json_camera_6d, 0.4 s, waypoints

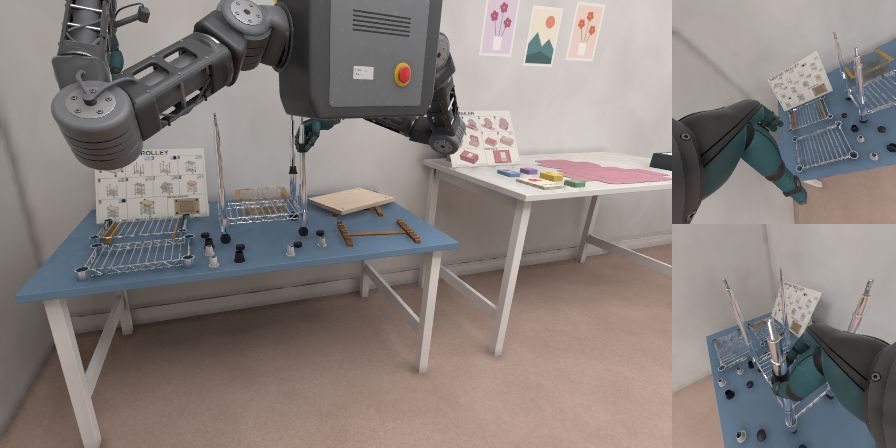R -114 -267 1304, -33 92 -23, -85 -18 49, 13, tips 15 27 124, 15 65 125, 7 45 62, -10 43 56. L -503 -294 864, -2 94 34, 54 30 -78, 96, tips 15 12 123, 21 -106 124, 4 -106 125, -13 -107 122. Base. Camera 529, 2 -94 -34
{"right": {"position": [-0.114, -0.267, 1.304], "rotation": [-0.410, -0.355, -0.840, -0.851, -0.184, 0.493], "gripper": 0.013, "thumb": [0.015, 0.027, 0.124], "index": [0.015, 0.065, 0.125], "middle": [0.007, 0.045, 0.062], "ring": [-0.010, 0.043, 0.056]}, "left": {"position": [-0.503, -0.294, 0.864], "rotation": [0.838, -0.170, 0.518, 0.545, 0.297, -0.784], "gripper": 0.096, "thumb": [0.015, 0.012, 0.123], "index": [0.021, -0.106, 0.124], "middle": [0.004, -0.106, 0.125], "ring": [-0.013, -0.107, 0.122]}, "base": [0.000, 0.000, 0.000]}

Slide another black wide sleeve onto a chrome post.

{"right": {"position": [-0.116, -0.190, 1.332], "rotation": [-0.411, -0.354, -0.840, -0.850, -0.184, 0.493], "gripper": 0.000, "thumb": [0.016, 0.040, 0.121], "index": [0.017, 0.054, 0.122], "middle": [0.007, 0.045, 0.062], "ring": [-0.010, 0.042, 0.056]}, "left": {"position": [-0.503, -0.294, 0.864], "rotation": [0.838, -0.170, 0.519, 0.545, 0.297, -0.784], "gripper": 0.096, "thumb": [0.015, 0.012, 0.123], "index": [0.021, -0.106, 0.124], "middle": [0.004, -0.106, 0.125], "ring": [-0.013, -0.107, 0.122]}, "base": [0.000, 0.000, 0.000]}
